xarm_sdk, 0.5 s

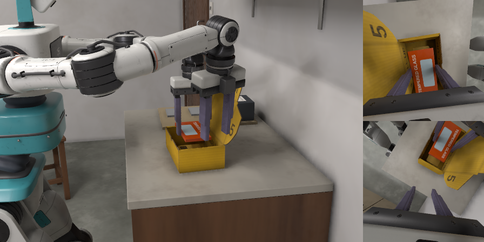R 557 -279 996, -1 18 -98, 91 40 6, 55. L 535 -66 931, -1 0 -100, -100 -7 1, 78. Base. Camera 342 -1226 1337, 13 94 -31, 99 -14 -2
right.set_servo_cartesian([556.6, -278.6, 996.5, 176.5, -9.5, 114.4])
right.set_gripper_position(363)
left.set_servo_cartesian([534.8, -66.2, 931.1, 179.5, 0.2, -86.1])
left.set_gripper_position(519)
base.move(0.0, 0.0, 0.0)

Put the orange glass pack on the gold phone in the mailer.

right.set_servo_cartesian([556.8, -278.2, 996.4, 176.5, -9.6, 114.4])
left.set_servo_cartesian([536.0, -77.3, 866.2, 179.7, 0.0, -86.2])
left.set_gripper_position(599)
base.move(0.2, 0.1, 0.0)
